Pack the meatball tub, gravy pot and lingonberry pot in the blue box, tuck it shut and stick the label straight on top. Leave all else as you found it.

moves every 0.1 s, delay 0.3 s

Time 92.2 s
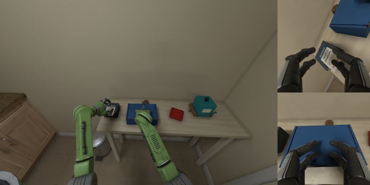C539 R506654376502567574600500497031t519477647i518523646m482522646r482477646e537631261 L441643378521563574530568433043t519530646i518470647m482470647r482530646e445636262

R500477496498500503500 L495518493503504515500
R502472499496500506500 L498514496502503512500
R504470503494499510500 L500509499501502509500
R508471510491499513500 L500505501501501505500
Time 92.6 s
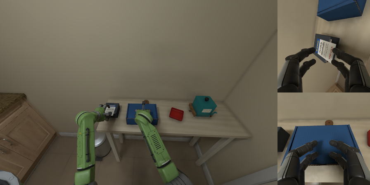C539 R506650375502568574600501497031t519477647i518523646m482522646r482477646e537629262 L437651374510565575506575434043t519530646i518470647m482470647r482530646e447639256

R515477517489499514500
R520483521489499514500
R525491522490499514500
R527498522490498515500
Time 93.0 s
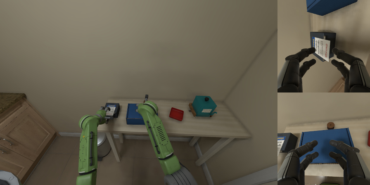C539 R508639378490574566599516497031t519477647i518523646m482522646r482477646e538622271 L437655374505564576496577436043t519530646i518470647m482470647r482530646e447640255

R528503522490498515500
R527506522489499515500
R526509521489499514500e520486533 Le500499501
R524511519490499513500
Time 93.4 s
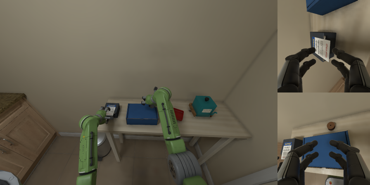C539 R518636387472580553593536495031t519477647i518523646m482522646r482477646e545614284 L437655374505564576496577436043t519530646i518470647m482470647r482530646e447640254

R521511517492500512500
R516508513494500509500
R511505508496500506500
R506502503498500503500
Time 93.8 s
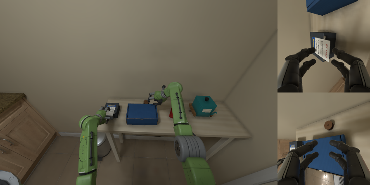C539 R528640396455580540584553489031t519477647i518523646m482522646r482477646e553607296 L437655374505564576496577436043t519530646i518470647m482470647r482530646e447640254

hold
R500499499
hold
hold
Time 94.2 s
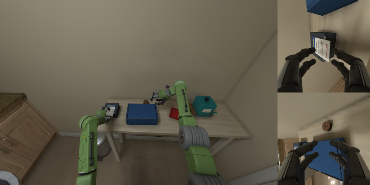C539 R532643399448578535580559487031t519477647i518523646m482522646r482477646e555604301 L437655373505564576496577436043t519530646i518470647m482470647r482530646e447640254

R500500499
hold
R500500499 L501500500
hold
hold
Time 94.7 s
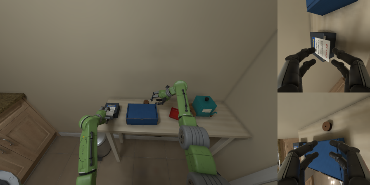C539 R532643399449578535580559486031t519477647i518523646m482522646r482477646e555604301 L437655374505564576496577436043t519530646i518470647m482470647r482530646e447640254

hold
R501494499t500505500i500496500m500496500r500505500 L500501499t500495500i500505500m500505500r500495500
R503488499 L501504500
R508488498t500506500i500496500m500496500r500505500 L501508500t500495500i500505500m500505500r500495500
R511492496t500505500i500496500m500496500r500505500 L502510500t500495500i500505500m500505500r500495500
